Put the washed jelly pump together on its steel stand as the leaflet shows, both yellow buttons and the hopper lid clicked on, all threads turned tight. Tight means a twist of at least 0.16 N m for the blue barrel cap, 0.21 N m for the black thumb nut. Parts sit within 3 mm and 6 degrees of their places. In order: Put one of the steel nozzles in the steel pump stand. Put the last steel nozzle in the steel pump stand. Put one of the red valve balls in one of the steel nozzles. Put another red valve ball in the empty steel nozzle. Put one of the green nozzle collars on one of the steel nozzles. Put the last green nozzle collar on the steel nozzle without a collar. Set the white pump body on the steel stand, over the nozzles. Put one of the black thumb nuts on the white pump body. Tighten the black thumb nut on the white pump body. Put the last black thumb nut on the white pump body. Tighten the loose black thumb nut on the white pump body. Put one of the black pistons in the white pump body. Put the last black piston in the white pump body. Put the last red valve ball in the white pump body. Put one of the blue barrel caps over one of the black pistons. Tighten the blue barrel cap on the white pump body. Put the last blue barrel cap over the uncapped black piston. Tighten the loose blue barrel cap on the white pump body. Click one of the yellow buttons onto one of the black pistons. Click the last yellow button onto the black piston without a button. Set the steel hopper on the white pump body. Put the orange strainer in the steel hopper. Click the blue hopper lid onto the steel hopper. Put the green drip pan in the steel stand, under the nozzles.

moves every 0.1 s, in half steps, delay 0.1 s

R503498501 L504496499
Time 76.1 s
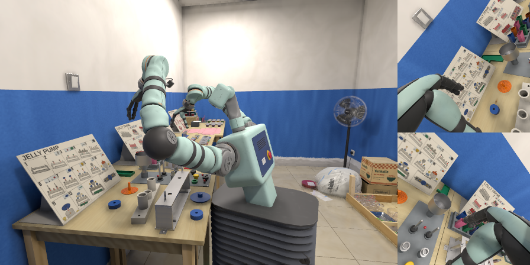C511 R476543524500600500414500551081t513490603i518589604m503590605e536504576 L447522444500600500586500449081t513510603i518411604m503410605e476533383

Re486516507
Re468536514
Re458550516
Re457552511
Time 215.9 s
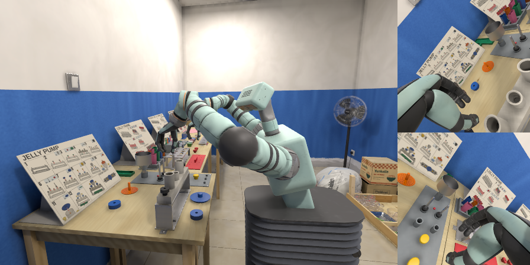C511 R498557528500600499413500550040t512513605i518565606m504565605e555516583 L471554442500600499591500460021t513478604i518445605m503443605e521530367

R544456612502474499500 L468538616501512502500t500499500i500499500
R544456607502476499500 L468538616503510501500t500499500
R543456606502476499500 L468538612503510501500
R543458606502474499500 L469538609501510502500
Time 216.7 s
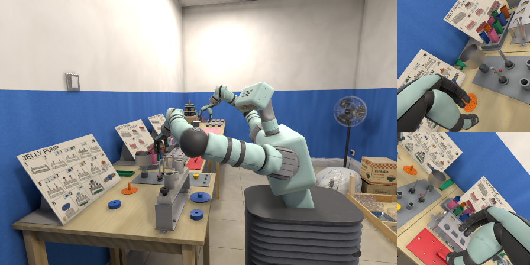C511 R515541575500600499401500514040t512513605i518565606m504565605e594535602 L456572491500600499584499445021t513478604i518444605m503444605e498539408

R524494556502486499500 L470540601501510502500
R514500529 L470542596501510502500
L473544590502508503500
L478540569502506503500
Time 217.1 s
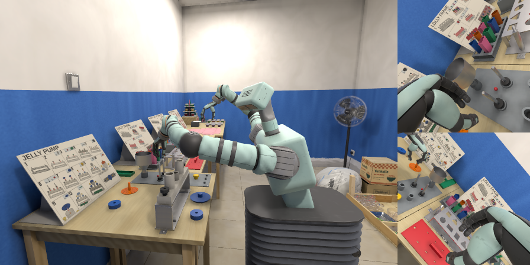C511 R518541583501600499400501508040t512513605i518565606m504565605e599537602 L450582513501600499579499439021t513478604i518444605m503444605e497547431

L485536543502504503500
L494522520
L498506504
L501498497
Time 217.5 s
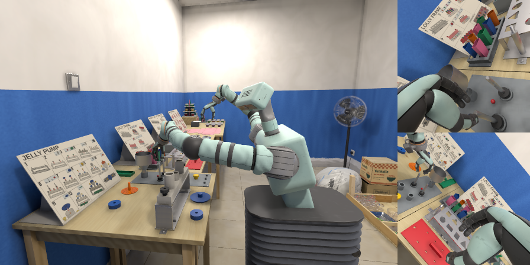C511 R518541583501600500400501508040t512513605i518565606m504565605e599537602 L447587520500600499578500438021t513478604i518444605m503444605e498551438

R503496498
hold
hold
R502496496
R500496493 L503496493
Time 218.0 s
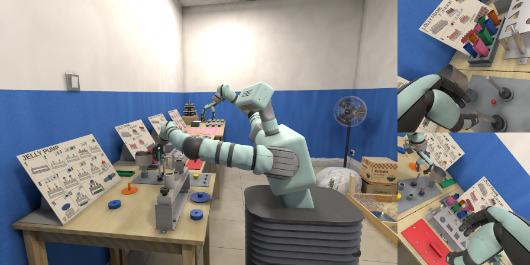C511 R518541583501600500400501508040t512513605i518565606m504565605e599537602 L447587520499600500578500438021t513478604i518444605m503444605e498551438

hold
hold
hold
L502510496502502499500
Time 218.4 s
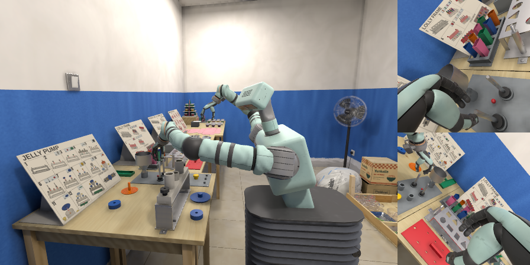C511 R518541582501600500400501508040t512513605i518565606m504565605e599537602 L447587519499600500578500438021t513478604i518444605m503444605e498551438

L502524496t500497500i500503500m500502500
L502526496t500495500i500505500m500504500
L503522498t500498500i500502500m500502500
L503512498t500496499i500503499m500501500
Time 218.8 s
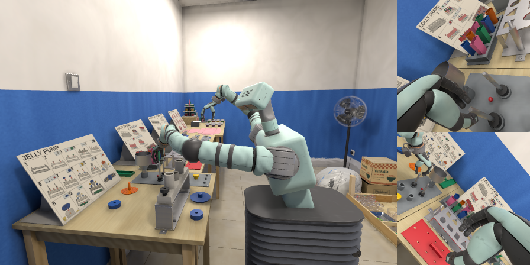C511 R518541582501600500400501508040t512513605i518565606m504565605e599537602 L447593519500600500578500437015t513474605i518447605m503446605e498554437

Lt500499500i500501500m500502500
Lt500498500i500502500m500501500
Lt500494498i500504499m500502499
Lt500497500i500504500m500504500
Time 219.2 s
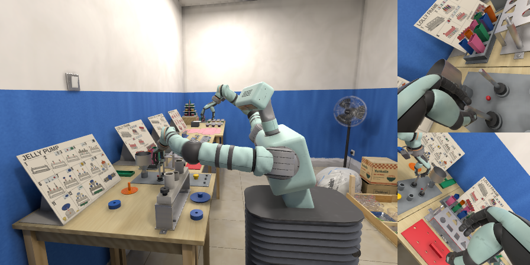C511 R518541583501600500400501508040t512513605i518565606m504565605e599537602 L447594519500600500578500437010t513471604i518450605m503448605e497554437

Lt500497500i500504500
Lt500504501i500498501m500504501
Lm500504500
Lm500505500
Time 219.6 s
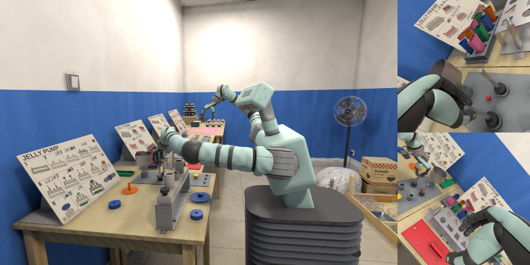C511 R518541583501600500400501508040t512513605i518565606m504565605e599537602 L447594519500600500578500437009t513472604i518450606m503452605e497554437

Lt500501500m500505500
Lt500497499i500503499m500500499
Lt500493498i500506498m500500499
Lt500495500i500506500m500502500
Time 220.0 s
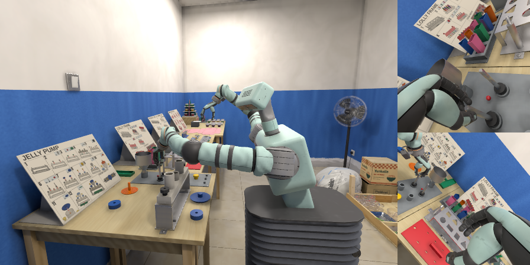C511 R518541583501600500400501508040t512513605i518565606m504565605e599537602 L447594519500600500578500437005t513471604i518451605m503455604e497554437

Lt500502501i500501501m500501501
Lt501498500i500501499m500500499
Lt501493498i500503498m500500499
hold
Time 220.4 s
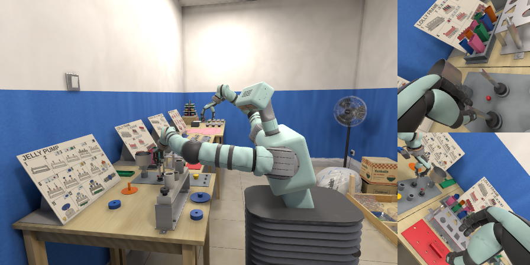C511 R518541583501600500400501508040t512513605i518565606m504565605e599537602 L447594519500600500578500437004t513470604i518452605m503456604e497554437

Lt501496498i499502499
Lt501496498i499503498m500501499
hold
Lt500494499i500505499m500502500
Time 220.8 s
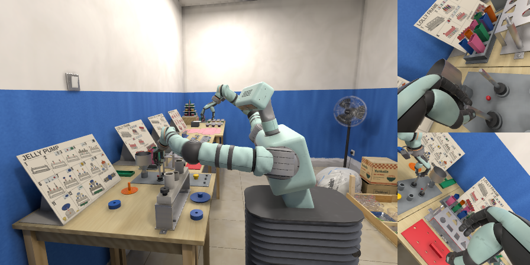C511 R518541583501600500400501508040t512513605i518565606m504565605e599537602 L447594519500600500578500437003t513469603i517452604m503456604e497554437

hold
L502492496e502494506
L502474496i500506498m500502499e503484508
L502450496
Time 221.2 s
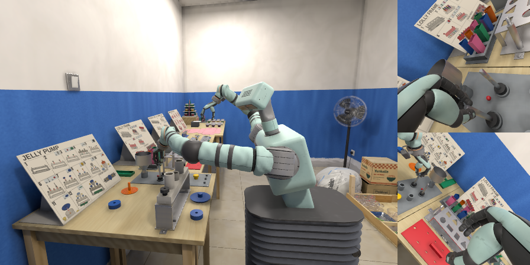C511 R518541583501600500400501508040t512513605i518565606m504565605e599537602 L447592519500600500578500437002t513469604i518452605m503457605e498552437

L504424495t501493498i499506498m501503499
L508402490500502500500
L517388475
L528384458500504500500
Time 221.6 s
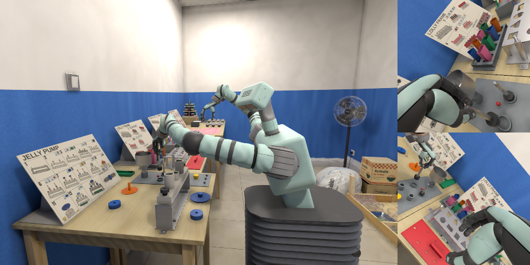C511 R518541583501600500400501508040t512513605i518565606m504565605e599537602 L449572517500600500577500436002t513469604i518452605m504458605e499543436

R502494496 L541392438500506500500
L553406420499508498500t501492497i500507497e502450420
L560426406499510498500t501490497i500508497e504458404
L566442397499510498500
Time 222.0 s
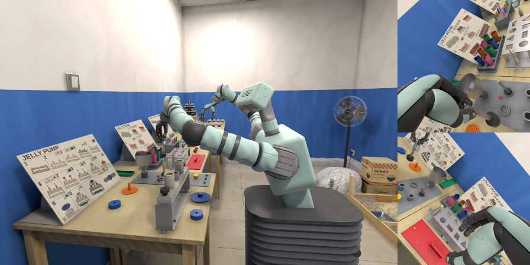C511 R518541582501600499400501508040t512513605i518565606m504565605e599537602 L459552501499600500573501432001t513469604i518453605m504458605e500532418

L569458393499510498500
L568468396498512497500
L564478403498510497500
L555490416499508496500
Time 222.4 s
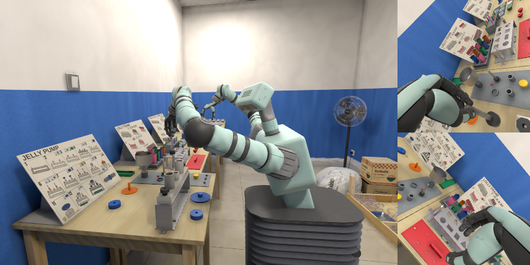C511 R518541582501600500400501508040t512513605i518565606m504565605e599537602 L474545479499600501568501427001t513469604i519453605m504458605e505529394

L538506442499506496500
L520518465498504497500
L509516485
Lt501492497i499507498
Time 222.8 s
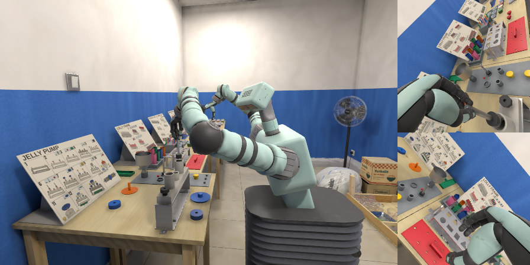C511 R518541582501600500400501508040t512513605i518565606m504565605e599537602 L479548471500600500566500425001t513469604i519453605m504458605e508531385

Lt501494498i499505498m500501499
L503498498i499506498
hold
L502506499t501493498
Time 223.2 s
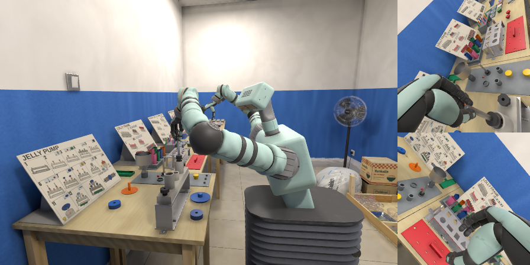C511 R518541582501600500400501508040t512513605i518565606m504565605e599537602 L479548471501600500566500425002t513469604i518453605m504457605e508531385

L502514499
L502524499501500502500
L503532498
L505540497502500503500
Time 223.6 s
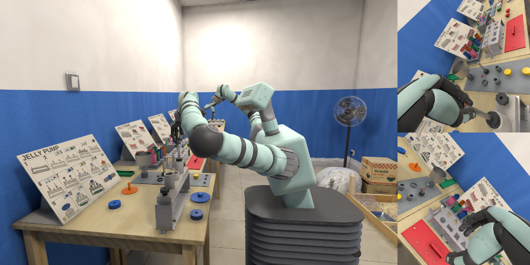C511 R518541583501600500400501508040t512513605i518565606m504565605e599537602 L479554471500600500566500425002t513469604i518453605m504457605e507533384

L506546494505500504500
L506538494
L504526495
L503512498
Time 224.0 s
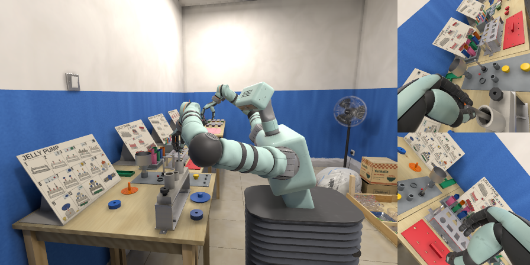C511 R518541582501600500400501508040t512513605i518565606m504565605e599537602 L480562471498600503566503425002t513469604i518453605m504457605e507538381

L502502499
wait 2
Lt501495498i499504498m500501500
Lt500498499i500501499
Lt500501500i500499500m500499500
Lt500501500i500499500m500498500
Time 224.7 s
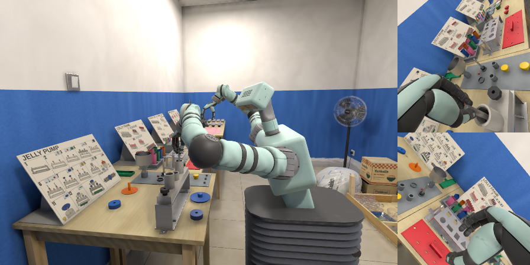C511 R518541582501600500400501508040t512513605i518565606m504565605e599537602 L480563471498600502566503425004t513470604i518451605m504457605e507538381

Lt500502500i500498500m500497500
Lt500503500i500498500m500497500
Lt500506500i500494500m500492500
Lm500490500
Lt500503500
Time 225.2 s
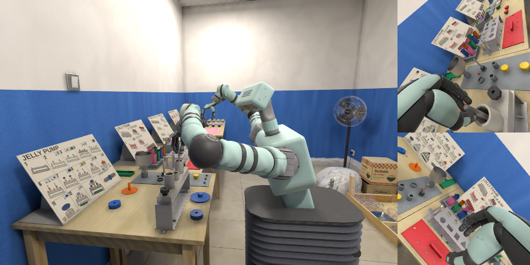C511 R518541582501600500400501508040t512513605i518565606m504565605e599537602 L480563471498600502566503425013t513474604i518447605m504451605e507538381

hold
hold
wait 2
L502474499
L497454507501498502500t500501500i499499500m500499500
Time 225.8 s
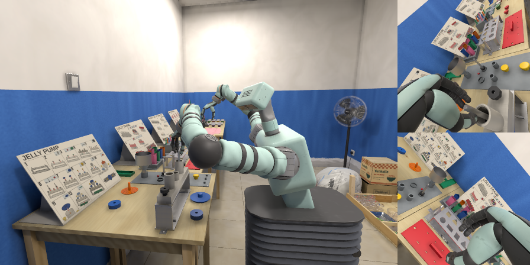C511 R518541582501600500400501508040t512513605i518565606m504565605e599537602 L480563471498600502566503425019t513476604i518445605m504445605e507537381

L485462539504486499500
L469482573509472499500
L460506596511464498500
L455526603512460497500
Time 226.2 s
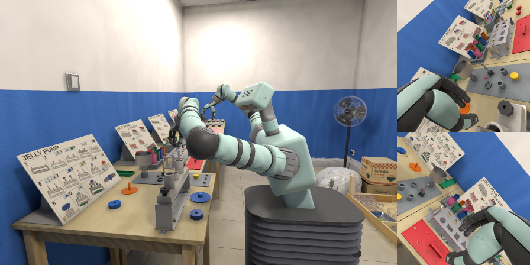C511 R518540582501600500400501508040t512513605i518565606m504565605e599537602 L474557482499600506576505435021t513477604i517444605m504444605e502533395

L455538603513458498500
L459544601513460498500
L459548598512462497500
L460550596512462497500
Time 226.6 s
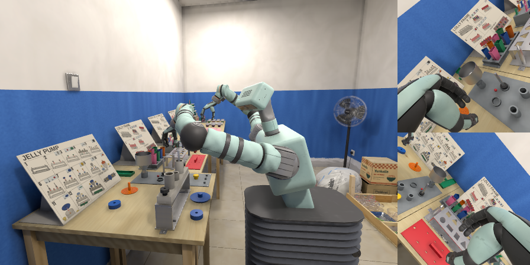C511 R518541583501600500400501508040t512513605i518565606m504565605e599537602 L464566505500599514592506461021t513477604i517444605m504444605e498536419

L460550593514462496500
L461552590513464494500
L463554586511466495500
L468552576509470496500
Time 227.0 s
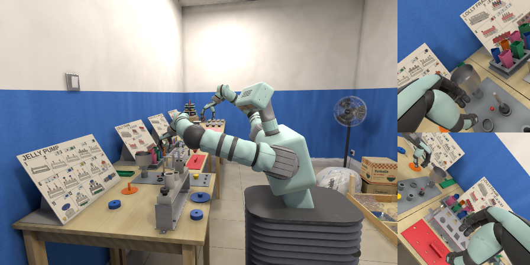C511 R518541583501600500400501508040t512513605i518565606m504565605e599537602 L455577525501598521599502488021t513477604i517444605m504444605e502543445

L479548552508480497500
L490540528506488501500
L497522509504494502500
L500504500
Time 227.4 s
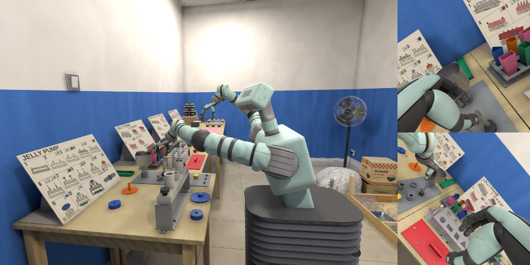C511 R518541583501600500400501508040t512513605i518565606m504565605e599537602 L450587536500597525600500501021t513477604i517444605m504444605e507549457

hold
hold
hold
hold
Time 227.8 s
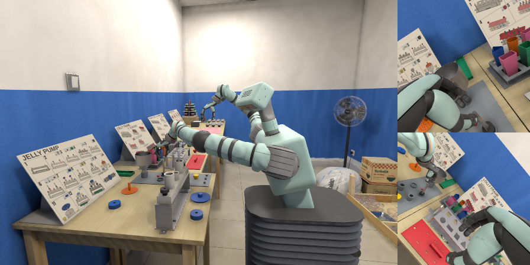C511 R518541583501600500400501508040t512513605i518565606m504565605e599537602 L450587536499597526600500502021t513477604i517444605m504444605e507549457

L503510498500498500500
L503524498t500498500i500503500m500502500
L502526496t500496500i500505500m500504500
L502522496
